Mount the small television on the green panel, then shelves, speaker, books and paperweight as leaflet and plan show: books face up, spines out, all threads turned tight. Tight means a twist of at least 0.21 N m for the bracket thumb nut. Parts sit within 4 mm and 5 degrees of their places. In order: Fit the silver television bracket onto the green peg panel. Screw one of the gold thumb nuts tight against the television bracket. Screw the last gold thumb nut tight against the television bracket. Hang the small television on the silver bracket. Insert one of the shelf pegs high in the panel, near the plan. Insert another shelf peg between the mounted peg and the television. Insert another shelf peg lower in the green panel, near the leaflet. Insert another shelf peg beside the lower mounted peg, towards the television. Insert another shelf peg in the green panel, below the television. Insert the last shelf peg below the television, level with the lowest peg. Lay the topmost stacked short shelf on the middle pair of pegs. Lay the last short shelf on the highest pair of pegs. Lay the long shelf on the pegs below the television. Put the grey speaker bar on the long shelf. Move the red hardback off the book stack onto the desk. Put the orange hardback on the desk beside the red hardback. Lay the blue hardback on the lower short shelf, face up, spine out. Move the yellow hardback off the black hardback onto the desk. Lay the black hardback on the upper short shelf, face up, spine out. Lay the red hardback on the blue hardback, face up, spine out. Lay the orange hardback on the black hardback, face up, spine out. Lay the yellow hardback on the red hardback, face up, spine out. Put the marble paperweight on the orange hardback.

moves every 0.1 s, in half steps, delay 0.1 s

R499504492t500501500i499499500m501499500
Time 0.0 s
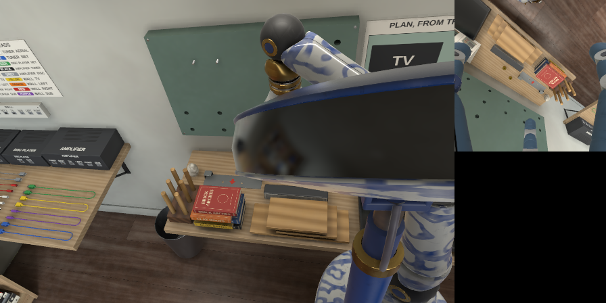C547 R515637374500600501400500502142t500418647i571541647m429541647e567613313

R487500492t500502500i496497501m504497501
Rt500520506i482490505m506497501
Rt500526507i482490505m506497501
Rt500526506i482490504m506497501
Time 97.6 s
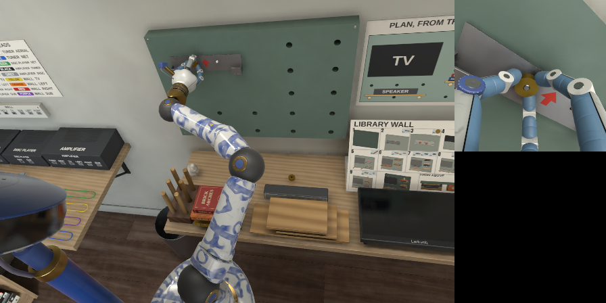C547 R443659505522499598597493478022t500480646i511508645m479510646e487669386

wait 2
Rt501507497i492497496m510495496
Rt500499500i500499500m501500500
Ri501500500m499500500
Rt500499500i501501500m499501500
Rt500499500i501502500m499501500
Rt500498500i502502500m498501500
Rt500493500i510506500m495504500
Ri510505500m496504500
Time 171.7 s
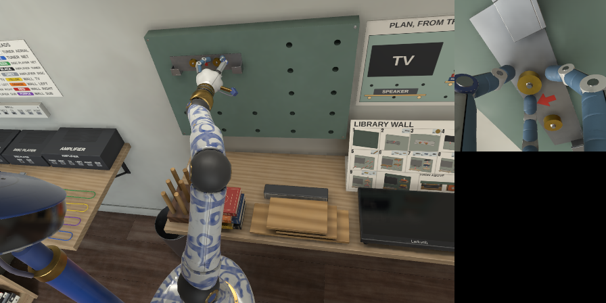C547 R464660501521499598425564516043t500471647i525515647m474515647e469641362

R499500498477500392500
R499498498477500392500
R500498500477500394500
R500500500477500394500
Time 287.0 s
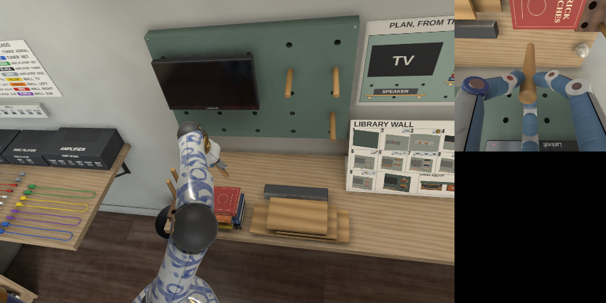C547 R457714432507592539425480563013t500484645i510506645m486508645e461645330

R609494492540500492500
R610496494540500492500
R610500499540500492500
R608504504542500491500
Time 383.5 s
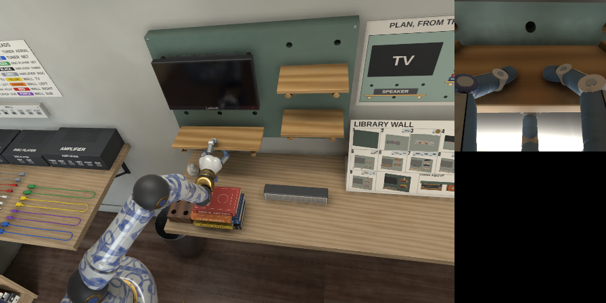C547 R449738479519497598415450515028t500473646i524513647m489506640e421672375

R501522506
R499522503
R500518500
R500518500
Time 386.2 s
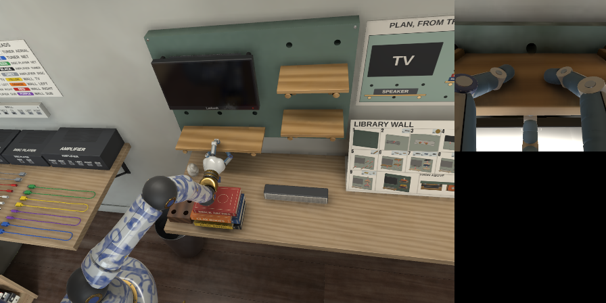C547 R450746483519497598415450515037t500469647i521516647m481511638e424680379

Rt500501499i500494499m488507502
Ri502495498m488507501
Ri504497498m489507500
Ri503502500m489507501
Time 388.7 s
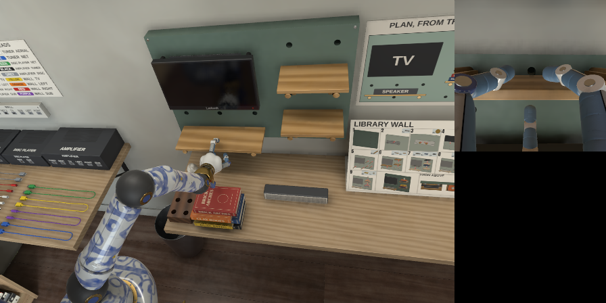C547 R449748474518539590419454536054t500470646i523513647m458524646e414660370

R491490458494500501500
R493494477
hold
hold
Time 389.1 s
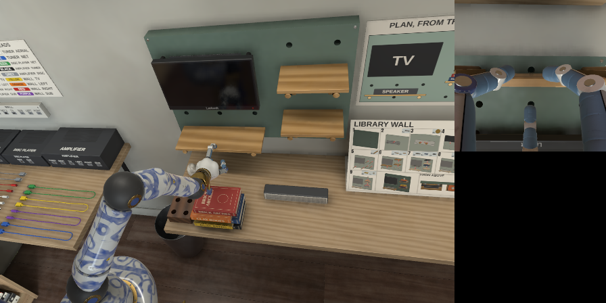C547 R447746465518544588419455538054t500470646i523513647m458524646e411655365

hold
R496490473t500493500i509506500m511494500
R490484445t500488500i514508500m506497500
R484490430t500484500i517510500m499500500
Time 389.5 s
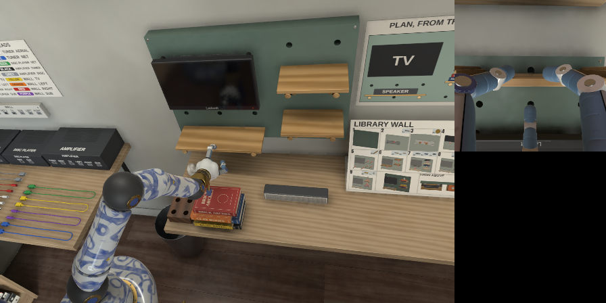C547 R447745463518544588419455539055t500469647i524514647m459523646e410653364

R484504430t500483500i517510500m490506500
R489510439t500487500i513507499
R490510451
R493508472e506498484
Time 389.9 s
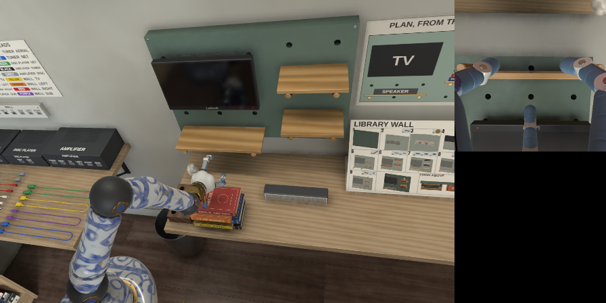C547 R444745448518544588419455539085t500449647i543525647m456525647e407649357

Ri501501500
hold
hold
B500498500
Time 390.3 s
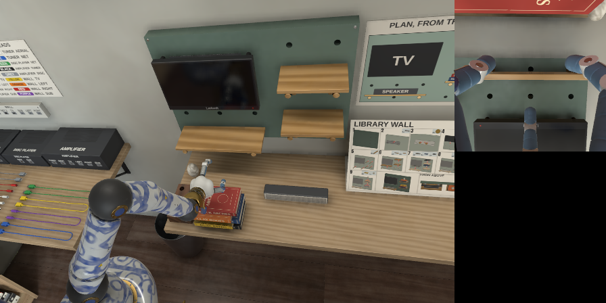C547 R443746445518544588419455538092t500446647i547527646m454527647e408648355

B501491500
B502482500
B504473500
B505465500
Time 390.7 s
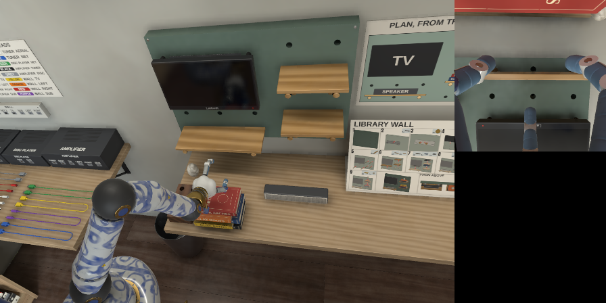C547 R447746444518544588419455538092t500446647i547527646m454527647e412648355

B505457500
B506451500
B507446500
B508443500
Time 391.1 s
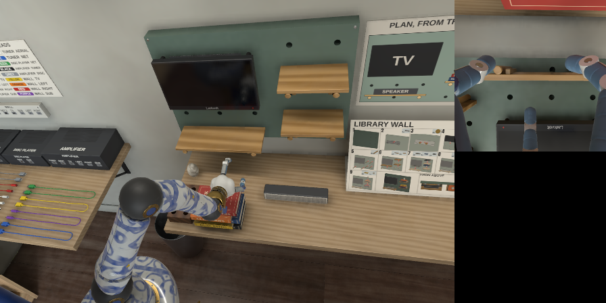C547 R465746443518544588419455538092t500446647i547527646m454527647e430648353

B508442500
B507442500
B507443499
B507447499
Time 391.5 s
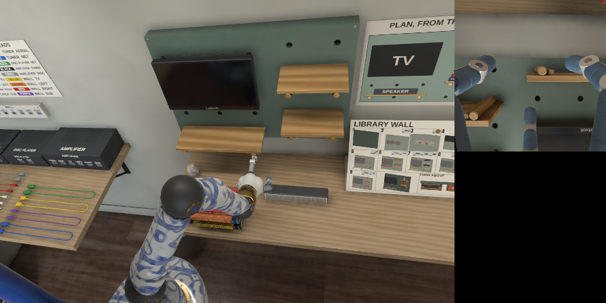C547 R490746441518544588419455538092t500446647i547527646m454527647e455648352

B506452500
B505458500
B505466500
B504475500
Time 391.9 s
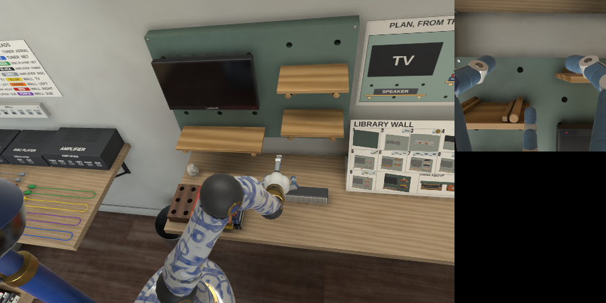C547 R512746440518544588419455538092t500446647i547527646m454527647e476648350

B502484500
hold
hold
hold
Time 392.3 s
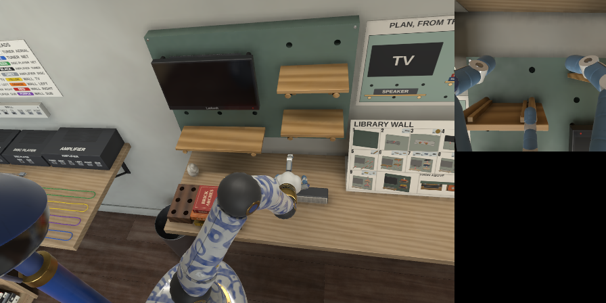C547 R519746439518544588419455538092t500446647i547527646m454527647e484648350

hold
hold
hold
R506492504507512510500
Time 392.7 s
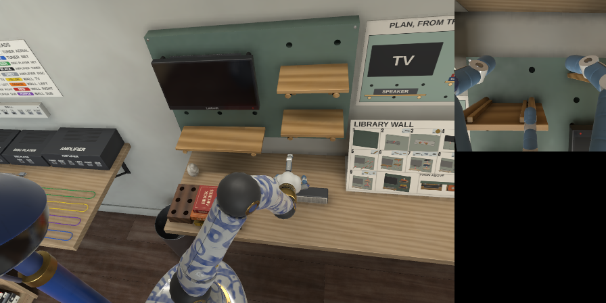C547 R519746439518544588419455539092t500446647i547527646m454527647e484648350

R515486508514524520500
R528482511520534528500
R540478510525542534500
R551476505529546537500
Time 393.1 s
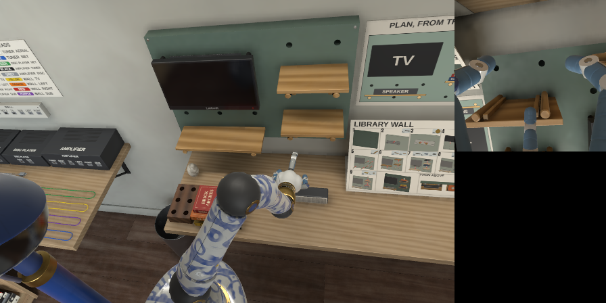C547 R523743441526539588433441545092t500446647i547527646m454527647e484649350

R556478498530548539500
R556484493531548541500
R554486492531548541500
R552490488531548541500
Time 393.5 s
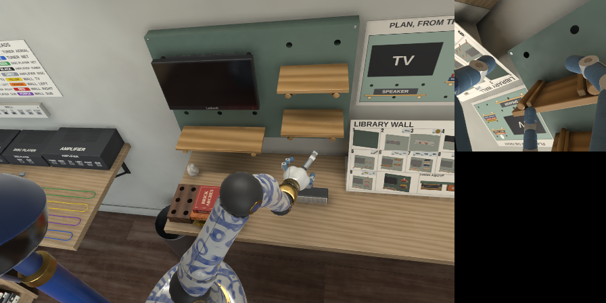C547 R535739440546531583472416546092t500446647i547527646m454527647e485650351

R549496486531548541500
R545502483531548541500
R542504482531546543500
R535510481531546543500e509506500
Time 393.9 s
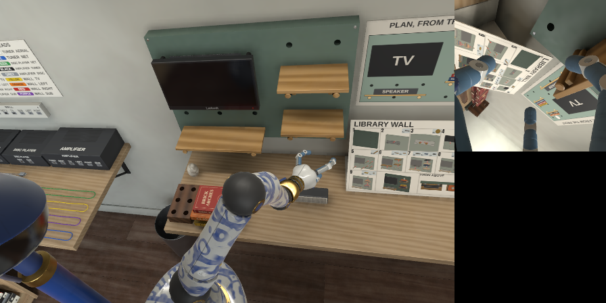C547 R546738437564530570515405528092t500446647i547527646m454527647e487651352

R532516478529546542500e507506501
R525520479529548542500e504506505
R519522480530548544500
R513528481530548544500
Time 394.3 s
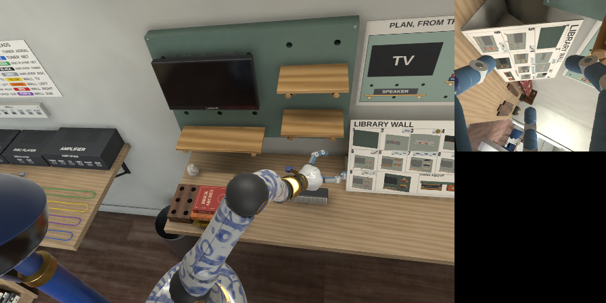C547 R553741432575539554549413495092t500446647i547527646m454527647e488652352

R507532481529546542500
R499536485527546543500
R496536487527548543500
R487538491525548543500
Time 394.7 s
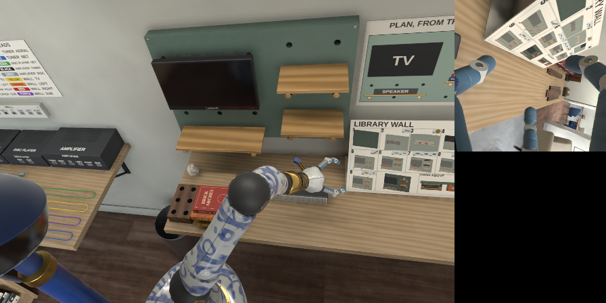C547 R555749428576554537565438457092t500446647i547527646m454527647e489654354

R479540492526548545500e512510506
R472540498524548546500e517514503
R468540502524548546500
R458540509522548547500
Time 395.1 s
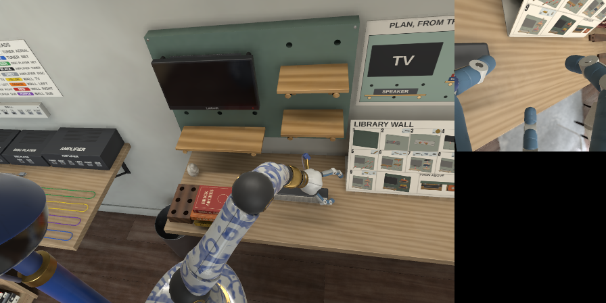C547 R551758426566572524559471424092t500446647i547527646m454527647e491656355

R453538513521548548500
R449536518521546548500
R444530522519546549500
R442526528516544548500e536536496
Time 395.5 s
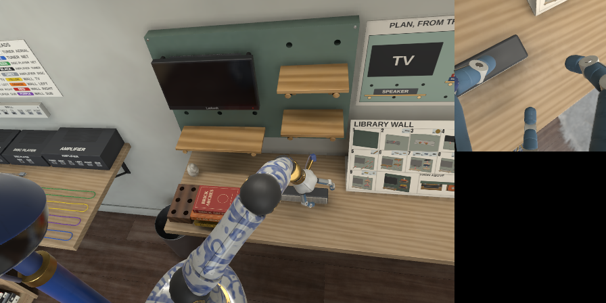C547 R540767429544588517532502405092t500446647i547527646m454527647e496661356

R442522532515542546500
R448516529513536542500
R454508529510530535500
R465506523507524528500
